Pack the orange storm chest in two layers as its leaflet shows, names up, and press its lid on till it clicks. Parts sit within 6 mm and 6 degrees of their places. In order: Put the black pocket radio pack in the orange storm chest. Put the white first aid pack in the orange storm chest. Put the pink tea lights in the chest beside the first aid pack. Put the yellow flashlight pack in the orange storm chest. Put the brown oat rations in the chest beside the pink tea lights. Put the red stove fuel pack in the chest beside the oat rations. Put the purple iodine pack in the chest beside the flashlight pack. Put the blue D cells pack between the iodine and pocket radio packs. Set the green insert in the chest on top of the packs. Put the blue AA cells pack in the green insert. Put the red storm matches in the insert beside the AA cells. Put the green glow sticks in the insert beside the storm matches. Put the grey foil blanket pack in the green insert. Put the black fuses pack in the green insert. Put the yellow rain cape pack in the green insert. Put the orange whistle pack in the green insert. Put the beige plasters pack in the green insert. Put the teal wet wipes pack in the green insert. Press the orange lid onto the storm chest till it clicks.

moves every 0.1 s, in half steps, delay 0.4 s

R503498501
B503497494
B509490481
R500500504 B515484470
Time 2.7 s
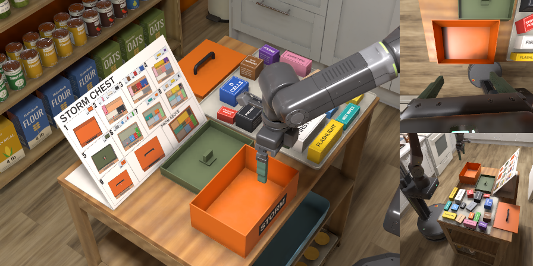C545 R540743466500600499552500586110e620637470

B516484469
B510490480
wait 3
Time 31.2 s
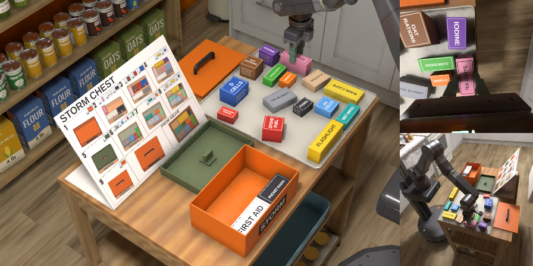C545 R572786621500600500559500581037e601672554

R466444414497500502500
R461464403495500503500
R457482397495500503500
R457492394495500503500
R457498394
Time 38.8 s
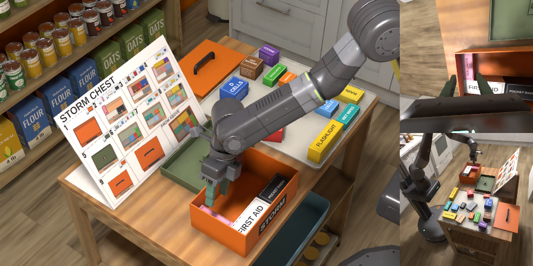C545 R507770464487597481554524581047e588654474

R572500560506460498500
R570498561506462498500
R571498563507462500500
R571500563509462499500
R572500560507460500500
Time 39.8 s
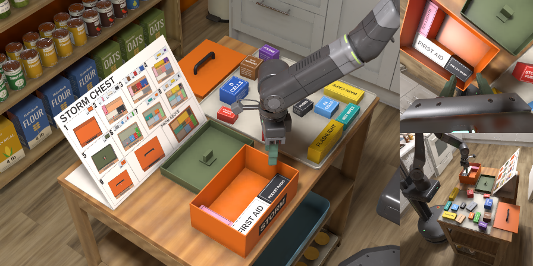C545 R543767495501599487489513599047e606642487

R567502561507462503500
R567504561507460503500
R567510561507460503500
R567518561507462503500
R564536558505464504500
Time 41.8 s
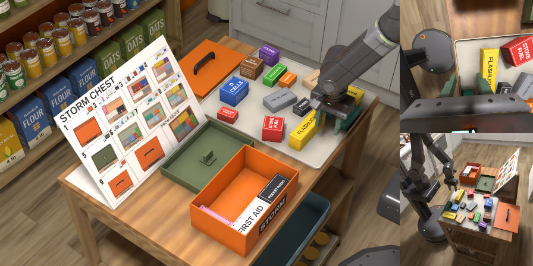C545 R584782533500600500420500560047e612641503

R487498513501502502500
R498498504
hold
hold
hold
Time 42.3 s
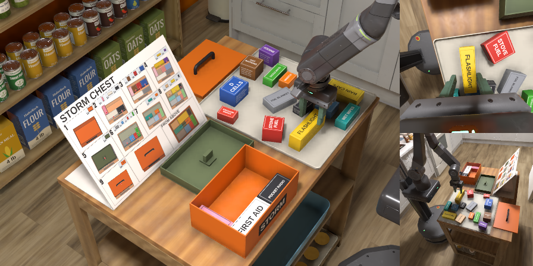C545 R574782544500600500422500563047e607644509

hold
hold
R501500497
hold
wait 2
R500516500
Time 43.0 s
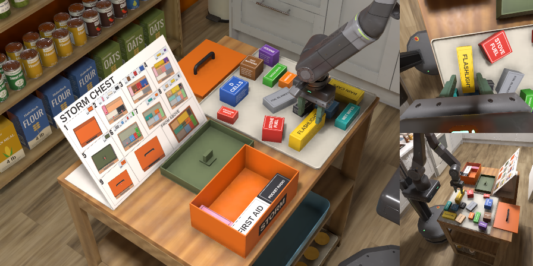C545 R573782544500600500423500563047e607644509

R498532501500498500500
R498536501
R500528500
R503514498
hold
hold
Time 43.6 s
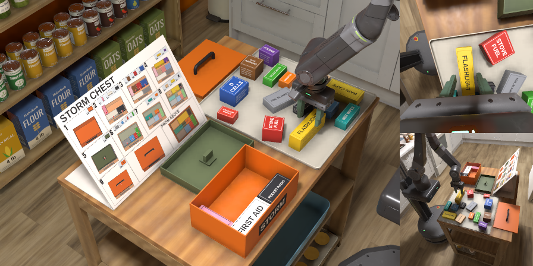C545 R573786544500600500422500563047e603646511

R502500499500500500483
hold
R500500500
hold
hold
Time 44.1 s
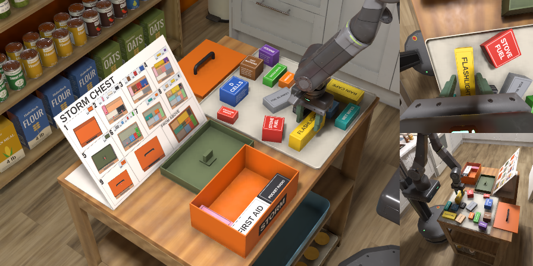C545 R573790544500600500422500563047e600648512

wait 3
R502472499500500500504
R502440499
R501410497
R497396492
R477402472502500503500
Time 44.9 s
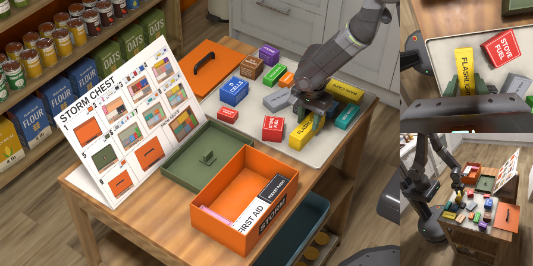C545 R573790544500600500422500563037e600648512

R456420453503500505500
R440446432505498504500
R430466424504498507500
R425484418506498508500
R424492419504498509500
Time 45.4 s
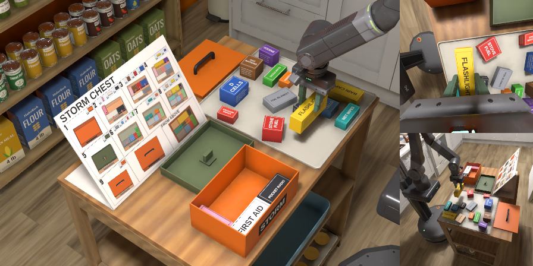C545 R571768542499600501422499563037e617639502

R424498416504498509500
R425500418504498509500
R424500416506498508500
R422500417506498508500
R424498419504500509500
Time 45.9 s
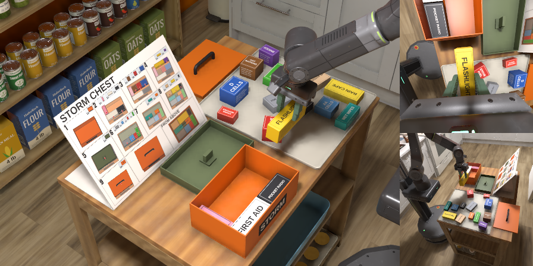C545 R552760522493600506421491561037e618637492

R425498418504500509500
R426500419503498508500
R429502423503498508500
R445506440503498508500
R466510460
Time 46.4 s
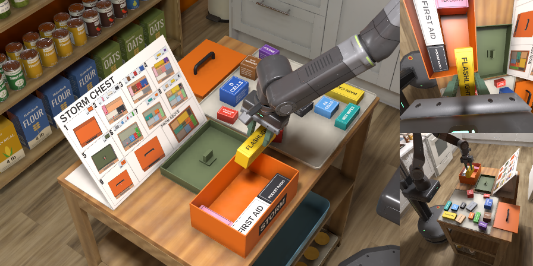C545 R531760500486598511422482560037e609641483

R486508483
R497502495501500502500
hold
hold
hold
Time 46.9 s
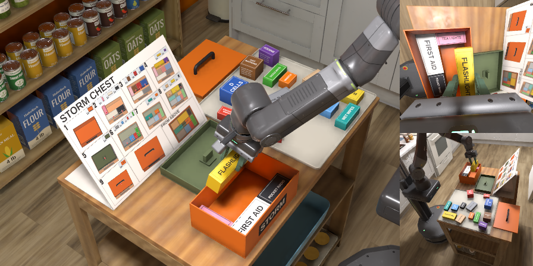C545 R515761482481597514422476558037e599646474

hold
R502496503
hold
R502496503
hold
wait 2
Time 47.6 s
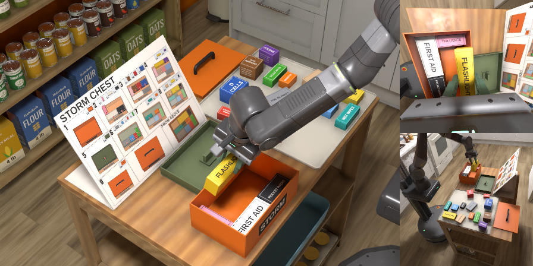C545 R514762481480597515422476558037e598647474

R503524501
R502550499
R502572499
R502580499
R503580501
R500570500
R500550500
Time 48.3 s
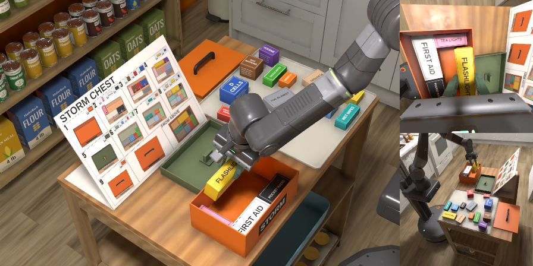C545 R514769481480597515422475558037e595649473

R497532499498500501510
R497514499498500501504
hold
hold
hold
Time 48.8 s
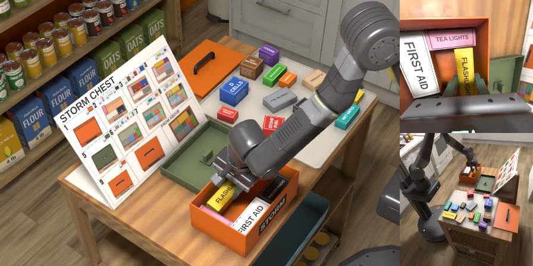C545 R514787481480597515422476558037e583658470

hold
hold
R506490501
R506484501
hold
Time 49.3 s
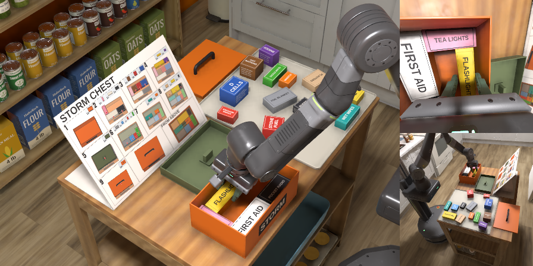C545 R513788481480597514422476558041e582659470

R503498501500500500486
R503506501
R501510502
R494508506
R490502509
hold
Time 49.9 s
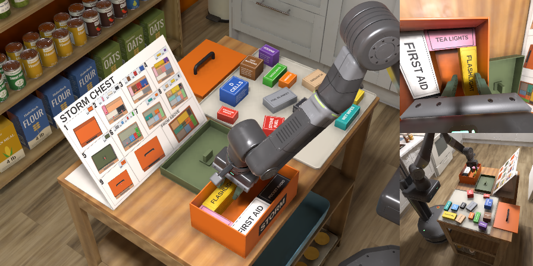C545 R514787481480597514422476558041e583658471

R499498503
hold
hold
R503470501
R504440499500500500539
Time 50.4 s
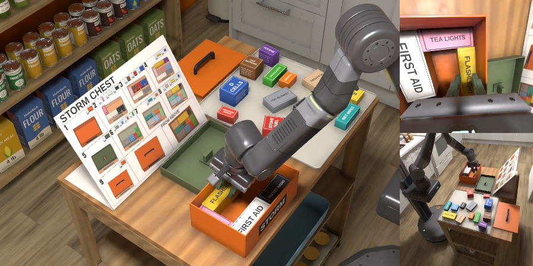C545 R512788482480597514422476558027e581659471

R506418498
R505416504
R507432529499508498500
R513456559498518497500
R518478587498526497500
R522490604498532497500
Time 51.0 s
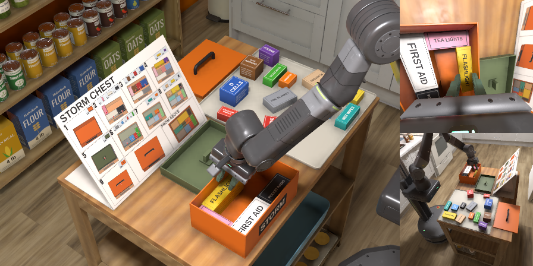C545 R512778482480597514422476558027e588654472

R522496611498536497500
R520498612497536495500
R522498611495534496500
R523498612496534498500
R523498612496536498500
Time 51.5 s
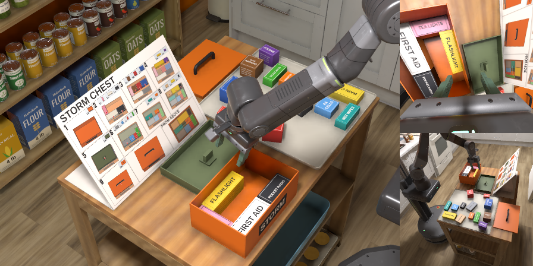C545 R516767499485598515433479571066e593649481

R522500611496536498500
R522498611496534498500
R522498611496534498500
R521498609494536499500
R521498609494536499500
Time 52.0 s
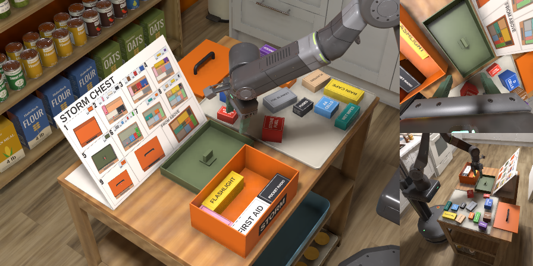C545 R521767529493599514459484590066e592650495

R521498609497534499500
R521498609497534499500
R521498609496534501500
R521500609494534502500
R521500609496534501500
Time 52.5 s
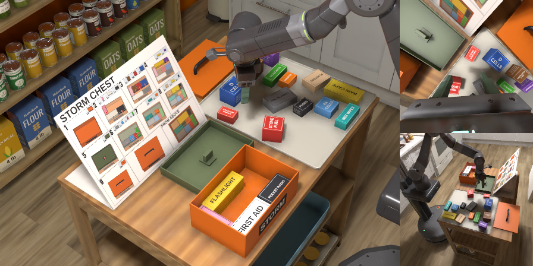C545 R526767559499599510490490599066e589655511

R520500607496536501500
R518508606496536501500
R518520606497534502500
R516538598497530502500
R514552582497526502500
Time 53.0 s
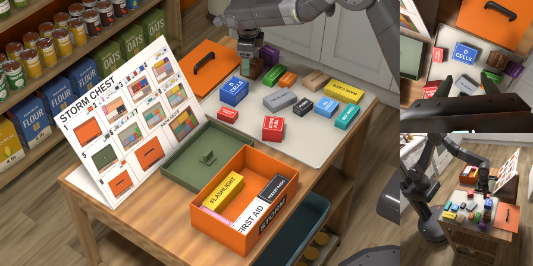C545 R531767588501600505522495597066e588663528

R509556552499516503500
R506548523501508502500
R502526503
hold
hold
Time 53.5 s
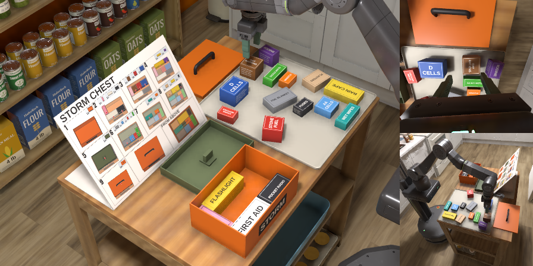C545 R535775615501600500550499587066e585679546

hold
hold
hold
R501498497
R501498494
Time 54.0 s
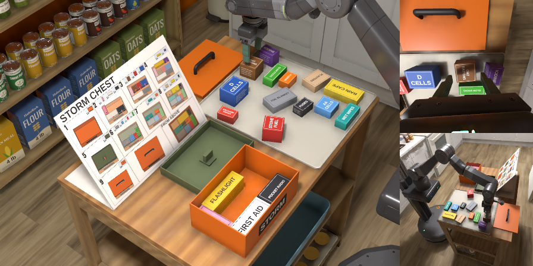C545 R535782618500600500553500585066e584683549

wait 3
R499516498
R499534498498500501500
R501538497
R502528499
R503514498
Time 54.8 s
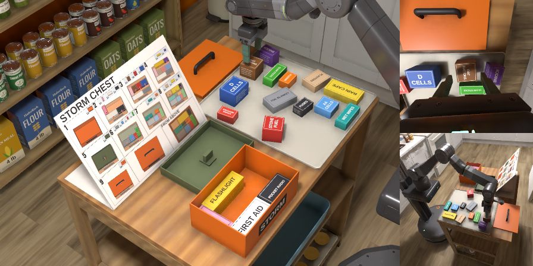C545 R535782618500600500553499585066e584683549

hold
hold
R499498498500500500484
hold
R501500497
